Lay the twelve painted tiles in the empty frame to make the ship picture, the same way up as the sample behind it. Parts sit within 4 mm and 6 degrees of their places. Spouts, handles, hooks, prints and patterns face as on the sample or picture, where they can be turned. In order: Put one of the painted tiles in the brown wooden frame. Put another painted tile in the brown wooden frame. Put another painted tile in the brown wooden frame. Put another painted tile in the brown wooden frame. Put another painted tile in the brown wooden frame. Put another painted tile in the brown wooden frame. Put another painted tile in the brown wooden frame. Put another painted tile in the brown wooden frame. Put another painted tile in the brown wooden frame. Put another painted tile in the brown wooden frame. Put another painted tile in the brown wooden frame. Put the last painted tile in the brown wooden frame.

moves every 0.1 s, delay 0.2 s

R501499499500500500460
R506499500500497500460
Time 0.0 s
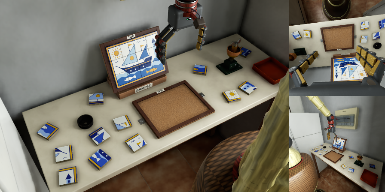C546 R529649440500600499410500456132e562512366

R513500502500492500460
R522506504500486500500
R532515506500479500500
R540525508500474500460
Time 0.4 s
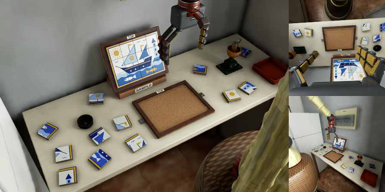C546 R532649440500600499414500449130e562512366

R546531509501470500460
R548535509501468500460
R549537508501467499465
R549539509501467499500
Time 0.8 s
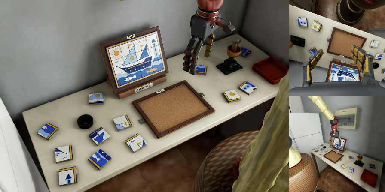C546 R549661444500600499440499420097e566515372

R549541509501466499500
R547540509501467499500
R545539508501469499500
R540536507501473499500
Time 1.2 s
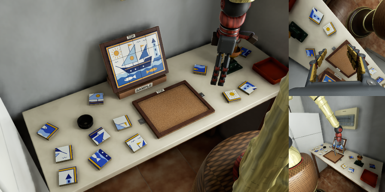C546 R569678448499600499485499401073e572522385

R533531506501478499500
R522523504501484499500
R513516502501490499500
R506509500501495499500
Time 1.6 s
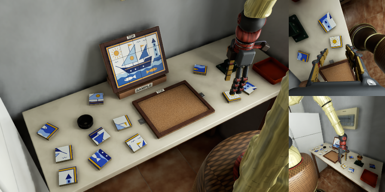C546 R585693451499600499522499402067e581532397

hold
hold
hold
hold
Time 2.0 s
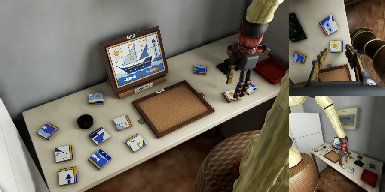C546 R587696452500600499528500404067e583535401

hold
R499497498
hold
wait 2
R501512500
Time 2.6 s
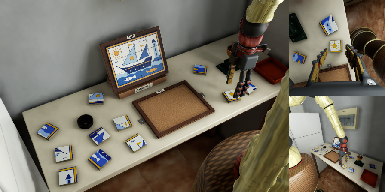C546 R587696451500600500528500404067e583535400

R501524501
R501524500
R500513500
R500505499
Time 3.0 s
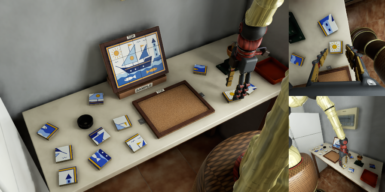C546 R587701452500600499528499404067e583539404

R500502498500500500485
hold
R500500499
hold
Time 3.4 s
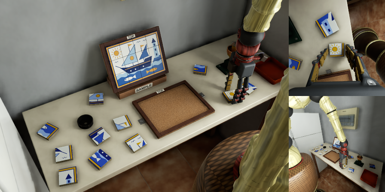C546 R587706452500600499528499404067e583542407

hold
hold
hold
hold
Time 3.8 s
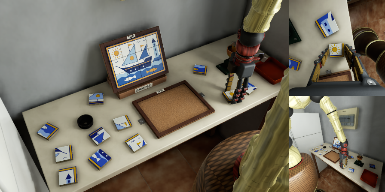C546 R588706452500600499528499404056e584542407

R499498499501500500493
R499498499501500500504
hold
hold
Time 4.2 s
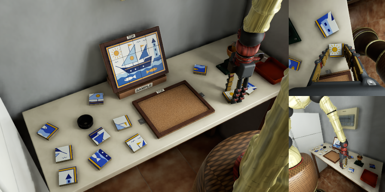C546 R588706452500600499528500404056e583542407

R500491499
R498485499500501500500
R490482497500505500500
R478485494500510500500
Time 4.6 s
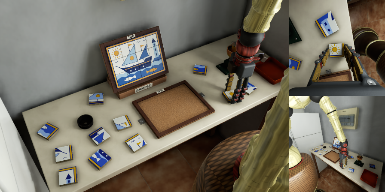C546 R587705452500600500528500404056e583541406

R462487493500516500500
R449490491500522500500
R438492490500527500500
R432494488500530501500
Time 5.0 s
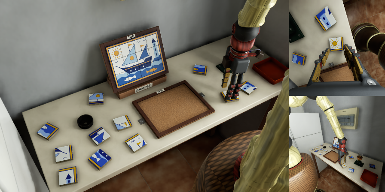C546 R579699450500600500514500401056e578537402

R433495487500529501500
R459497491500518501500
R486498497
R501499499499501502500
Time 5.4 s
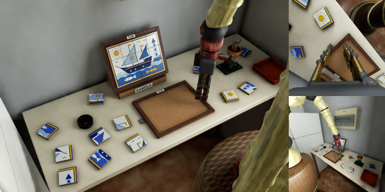C546 R552697447502600500474501404050e562535398

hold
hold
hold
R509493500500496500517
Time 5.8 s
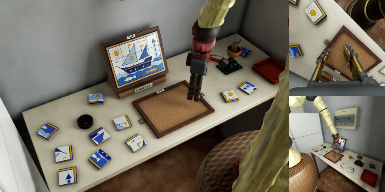C546 R548697446501600500468500405050e560535398

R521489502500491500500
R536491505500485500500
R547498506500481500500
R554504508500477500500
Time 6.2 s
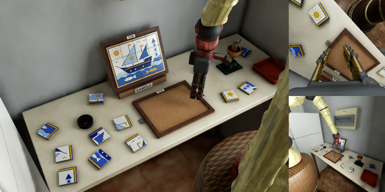C546 R552695446501600500474500403050e563533397

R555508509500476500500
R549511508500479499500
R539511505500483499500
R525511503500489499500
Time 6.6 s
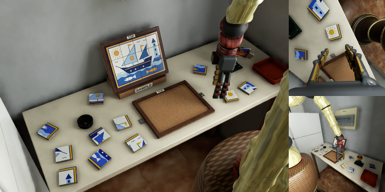C546 R573696450499600499505499400067e575534400

R514510501501493499500
R506506500
hold
hold
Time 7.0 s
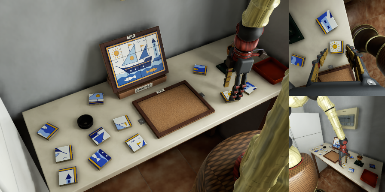C546 R585701452499600499523499403067e582539404

hold
R499504499
R499510499
R499509499
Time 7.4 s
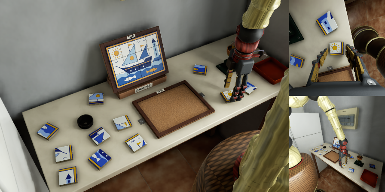C546 R586702452500600500524500403067e582539404

R500504499500500500484
R500501498
hold
hold
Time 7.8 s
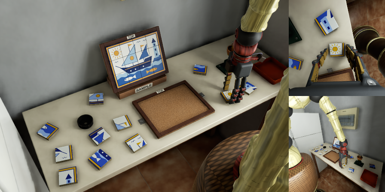C546 R585706452500600499524499403067e582542406

hold
hold
hold
R500492499
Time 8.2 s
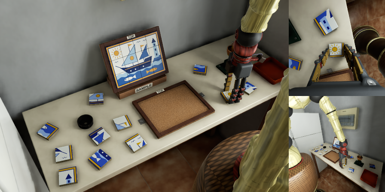C546 R586706452500600499524499403056e582542407

R498485498500501500493
R489482497500505500504
R478485495500509500500
R463487494500515499500
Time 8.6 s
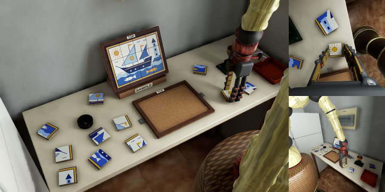C546 R585703452500600499523499403056e582540405

R450489492500521500500
R440491490500526500500
R434493488500529501500
R431495488500531501500
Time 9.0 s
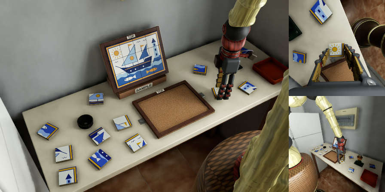C546 R571698450501600499502499400056e573536401

R430496488501531502500
R430497488501530502500
R431498488500530502500
R434500489500529502500
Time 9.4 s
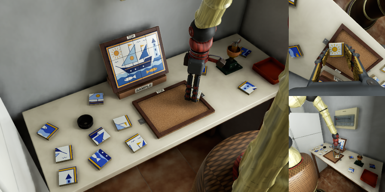C546 R543697445502600500459501409056e557535397

R438502490500528502500
R448502491500524502500
R459503493500519501500
R474504495500512501500
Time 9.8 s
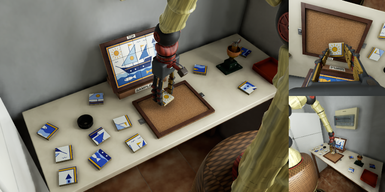C546 R515697441502600500425501434056e541537394

R486504498500507501500
R495501499500503502500
R499499500
hold
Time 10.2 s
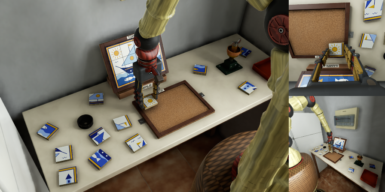C546 R502700439502600500414502450056e533541393

hold
hold
hold
R503498500
hold
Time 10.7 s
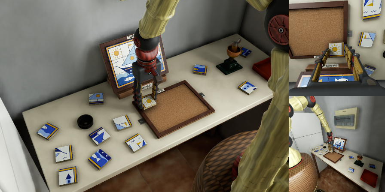C546 R501700439500600500413500450056e533541393

hold
hold
R501505500
R501512500
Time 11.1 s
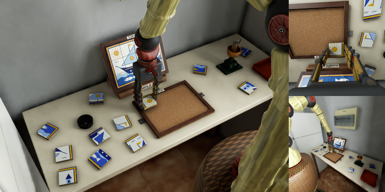C546 R502700439500600500413500450056e534541394

R500511500
R498504501500500500510
R499499500500500500506
hold
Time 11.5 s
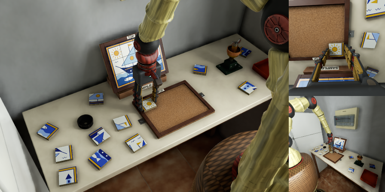C546 R501704439501600500413500450056e532544396

R500500500
hold
R501499500
hold
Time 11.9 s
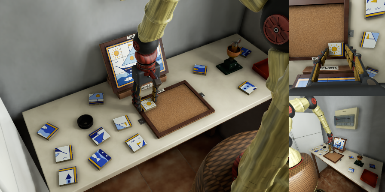C546 R501704439501600500413500450062e532544396

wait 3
R501492499
R500485498500500500506
R493481491500501500500
R484482482500503500500
R472488470500505500500
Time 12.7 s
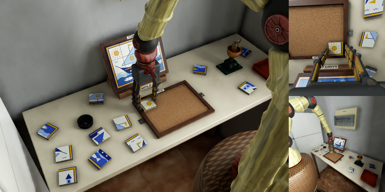C546 R500702439501600500413500450062e532542394

R463496461500505500500
R463503461499505500500
R469507467499504500500
R480510478499503501500
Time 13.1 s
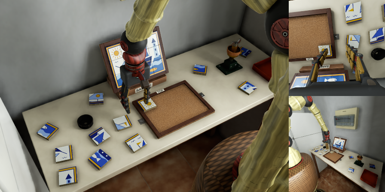C546 R489697428501600500410501455068e527539386

R489510487500502501500
R497506495
R500502498
hold
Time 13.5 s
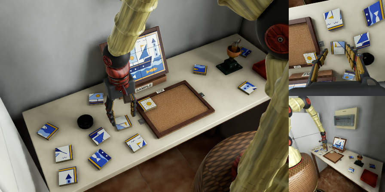C546 R479701418502600500408501460068e520542382

hold
R501504499
R502509499
R502508499
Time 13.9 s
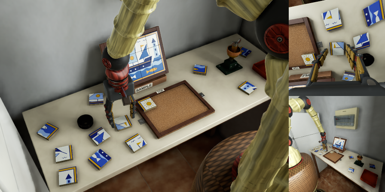C546 R479702418501600500408501460068e519542382

R501503500500500501484
R501501500
hold
R501499499
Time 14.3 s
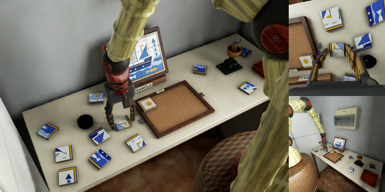C546 R479706417501600500408501460068e518545383

hold
hold
hold
R501498500500500500493
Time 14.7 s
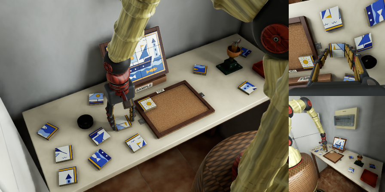C546 R479706417501600500408500460058e518545384

hold
hold
hold
R501492499
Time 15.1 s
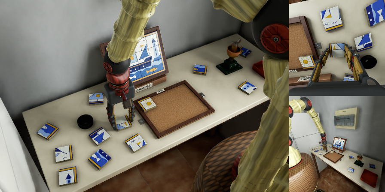C546 R479706417501600500408500460056e518545384

R502485500500499500500
R506481504500493500500
R513483509500485500500
R520486515499475500500
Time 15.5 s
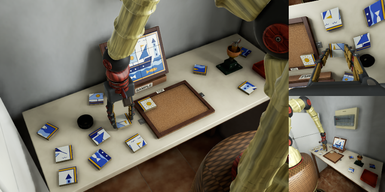C546 R479703418501600500409500458056e519543383

R526489520500467500500
R531491525500459500500
R535493527500454500500
R536495528500452500500
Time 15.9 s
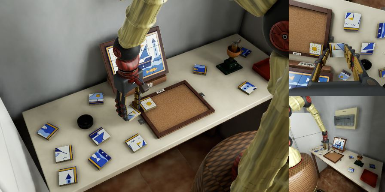C546 R487698425500600499433499426056e525539385

R536497528501452500500
R535499527501454500500
R533500525501457500500
R528501521501463499500
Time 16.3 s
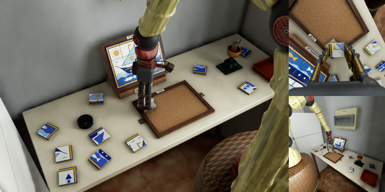C546 R502697437500600498496498400056e534538391

R522503517501471499500
R514504511501480500500
R508505506501488500500
R504502502
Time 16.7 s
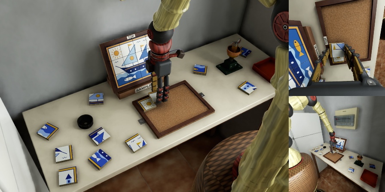C546 R513698445500600499543499410056e540540396

R502500500500499500500
hold
hold
R502505500
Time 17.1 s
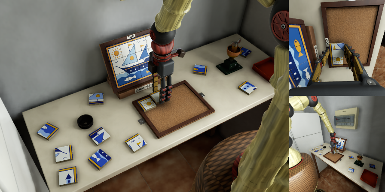C546 R514700446500600499550499413056e541541398

R501512500
R499511500
R498505500500500500510
R498499500501500500506
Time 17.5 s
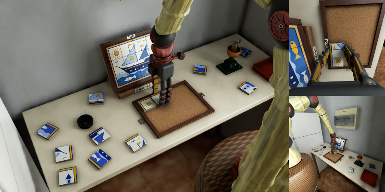C546 R514704446500600499549499413056e540543399

hold
hold
hold
hold
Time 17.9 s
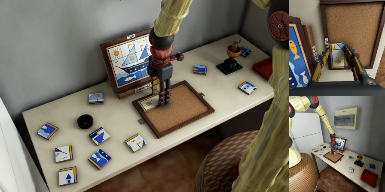C546 R513704446501600500550499413056e539544400

hold
hold
hold
hold
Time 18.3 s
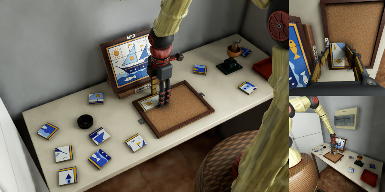C546 R513704446501600500549499413062e539544400

R502492500
R501485498500500500506
R497482490500499500500
R493485478499498500500
R487489465500497500500
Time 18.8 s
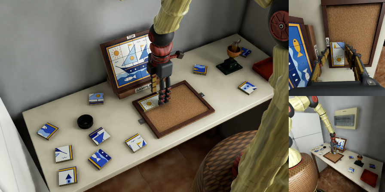C546 R513701446500600500550500413062e540542398

R482492454500497500500
R478496443500496500500
R476499438499495501500
R476502437499495501500
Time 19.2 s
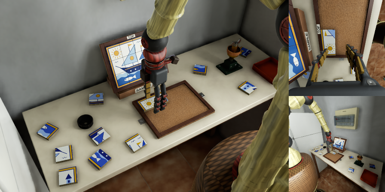C546 R506697430501600500553499415068e537537389

R478504441499496500500
R481506450499496500500
R486507460
R490507475499498501500
